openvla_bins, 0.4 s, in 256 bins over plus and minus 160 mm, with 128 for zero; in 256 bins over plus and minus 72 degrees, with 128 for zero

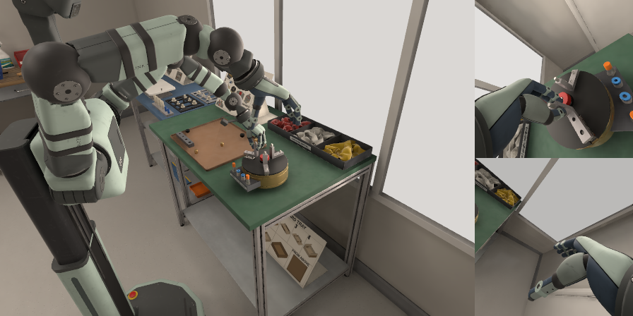R 80 -82 677, 7 84 54, 97 -19 16, 81, tips 13 -10 103, 18 89 104, 3 89 105, -11 90 102. L 76 -45 1206, 8 85 52, -86 -20 46, 8, tips 13 -28 105, 20 -49 106, 5 -49 105, -8 -36 47. Base. Camera 762, -7 -84 -54

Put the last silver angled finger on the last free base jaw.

128 128 128 128 128 128 255 128 128 128 128 128 128 128 128 128 128 128 128 128 130 131 128 128 127 0 128 128 128 128 128 128 128 128 128 128 128 128 128 128 128
